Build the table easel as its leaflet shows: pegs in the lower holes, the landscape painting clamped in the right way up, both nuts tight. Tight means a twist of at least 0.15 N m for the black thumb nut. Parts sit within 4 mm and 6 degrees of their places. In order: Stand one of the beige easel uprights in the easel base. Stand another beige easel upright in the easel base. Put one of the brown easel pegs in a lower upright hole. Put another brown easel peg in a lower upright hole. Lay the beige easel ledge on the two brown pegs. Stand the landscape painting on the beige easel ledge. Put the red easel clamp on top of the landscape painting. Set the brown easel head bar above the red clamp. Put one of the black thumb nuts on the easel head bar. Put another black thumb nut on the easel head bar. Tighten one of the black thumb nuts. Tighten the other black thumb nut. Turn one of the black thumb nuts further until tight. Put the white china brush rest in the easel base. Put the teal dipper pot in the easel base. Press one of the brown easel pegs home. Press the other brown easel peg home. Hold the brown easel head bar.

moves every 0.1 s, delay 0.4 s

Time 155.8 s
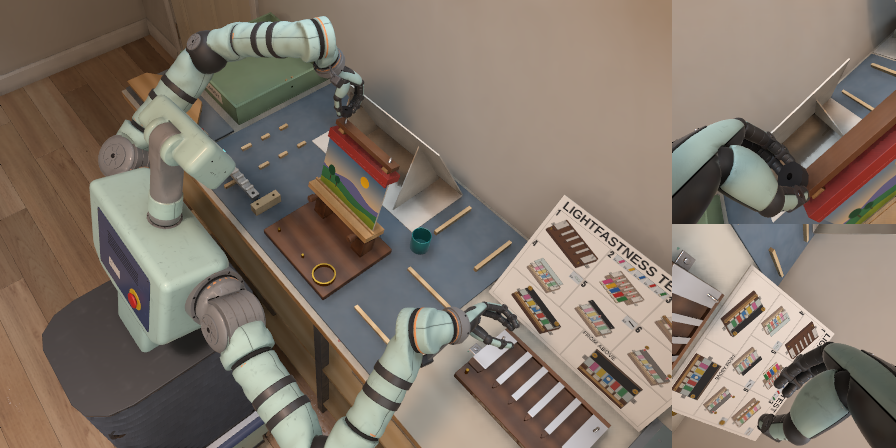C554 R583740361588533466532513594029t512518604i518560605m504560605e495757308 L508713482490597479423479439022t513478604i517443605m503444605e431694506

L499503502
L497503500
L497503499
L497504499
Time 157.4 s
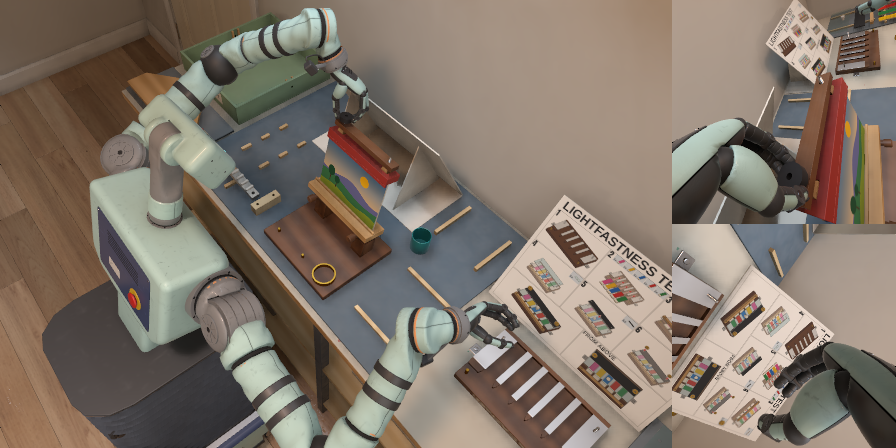C554 R583740361588533466532513594029t512518604i518560605m504560605e495757308 L508718482481595477404486524021t513478604i518444605m504444605e436714515

hold
L498499500t501486496i499509497m500505498
Lt500495499i500503499m500502499
Lt500501500i500499500m500499500
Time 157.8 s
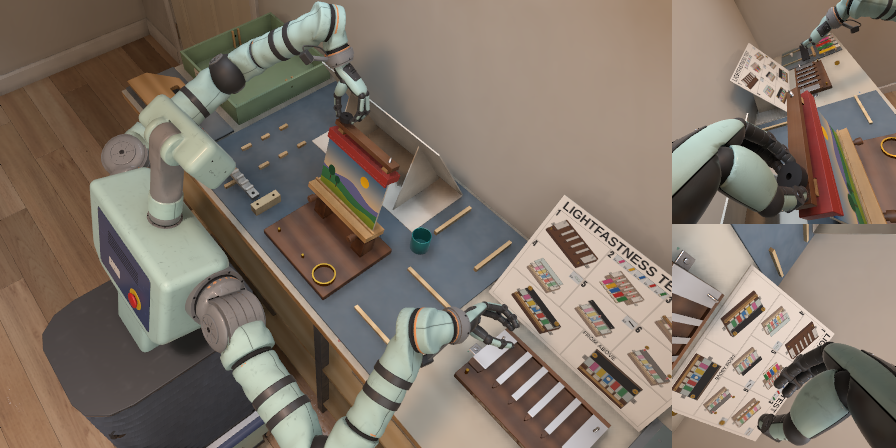C554 R583740361588533466532513594029t512518604i518560605m504560605e495757308 L508718482479595477411491545021t512478604i518444605m504444605e437715514

L498498500t500501500i500499500m500499500
Lt500501500i500498500m500498500
L498498500t500502500i500498500m500498500
L499494501t500506500i500495500m500494500
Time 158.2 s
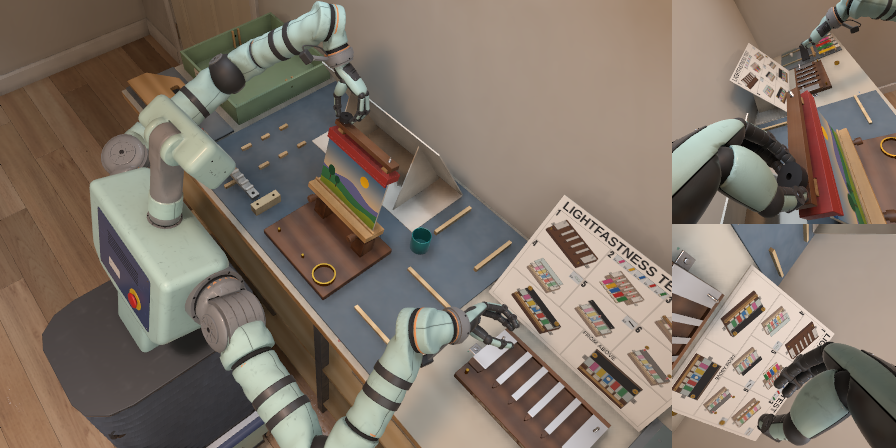C554 R583740361588533466532513594029t512518604i518560605m504560605e495757308 L508718482479595477411491545024t512480604i518443605m504443605e437715514

L501487502500501500500t500510500i500491500m500490500
L503478501
L501472498
L485480486
L468493476
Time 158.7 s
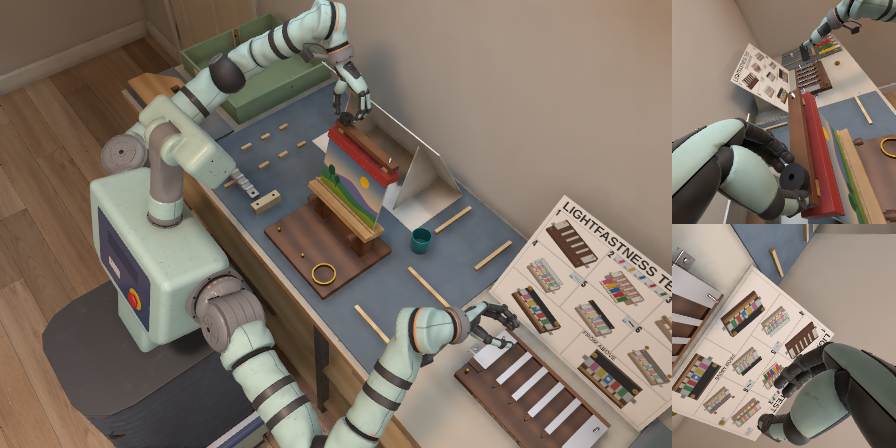C554 R583740361588533466532513594029t512518604i518560605m504560605e495757308 L509715483478595477412491546039t512487604i518435605m504434605e438713512

L466501480t501500500
L472503487
L484502493500500501500
Li499499500
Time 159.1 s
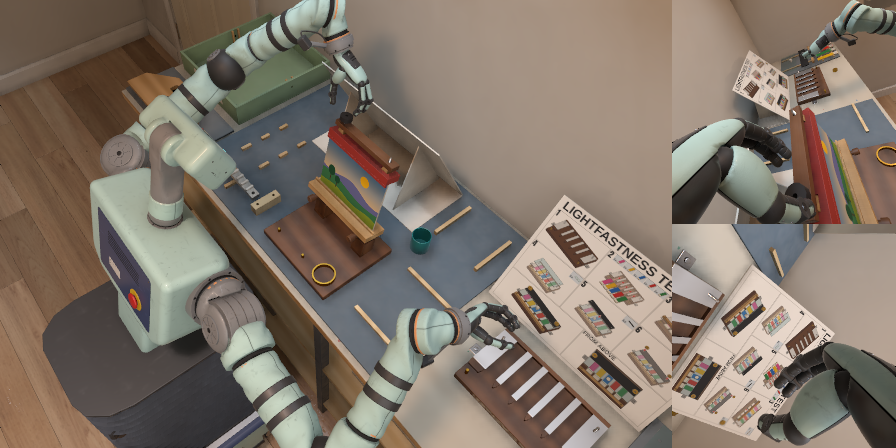C554 R583740360588533466532513594029t512518604i518560605m504560605e495757308 L503708477479595478412491546045t512490604i518432605m504431605e436709512

hold
hold
hold
R497493500500500499500e499493499 L496494500e500497498
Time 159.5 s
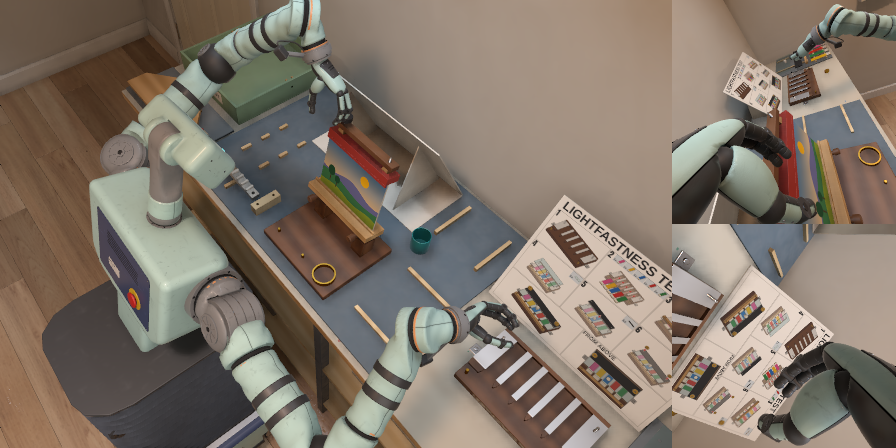C554 R583740361588533466532513594029t512518604i518560605m504560605e495757308 L496710474478595478411491545045t513490604i518432605m504431605e432710517

R497486499e497484497 L496486499500500499500e497487496
R496479498e497474496 L496479498e494478494
R496475498e497469496 L496476498e494474491
R498472500501500500500e498465497 L497473499e495472489
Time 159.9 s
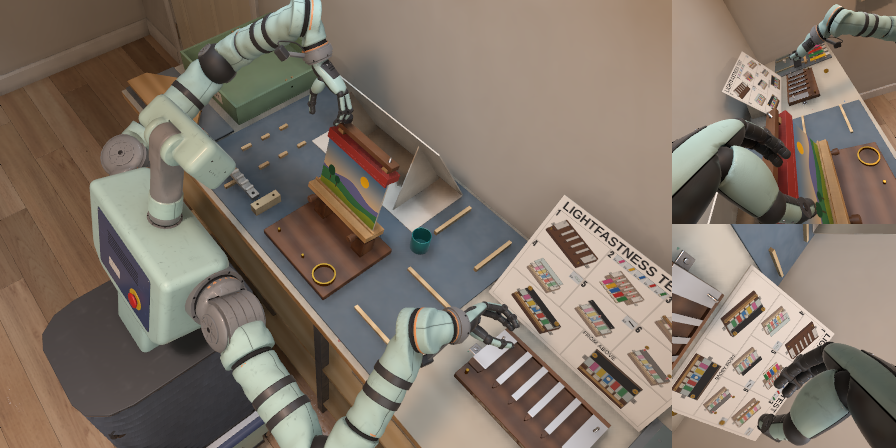C554 R583739361588532466532513594029t512518604i518560605m504560605e495756308 L496709474478595478412490546046t513490604i517431605m504431605e432709517

R499472501e498464497 L498473500e496472489
R499474500e498466497 L499475501e497474489
R498476500e498468497 L499477501e497475490
R498479501e498471498 L499480501e497478491
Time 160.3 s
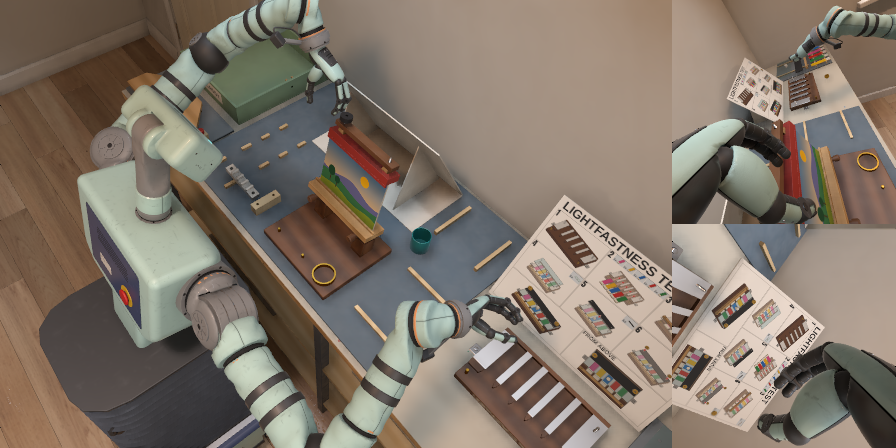C554 R582727360588532466532512594029t512518604i518560605m504560605e493743306 L495696472479595478412491546046t513490604i517431605m504431605e429697513

R499478501e499471498 L499479501e498479491
R499478501e499471498 L499479501e499479491
R498479500e498471498 L499480500e499479491
R498478500e498469498 L499479501e499478490
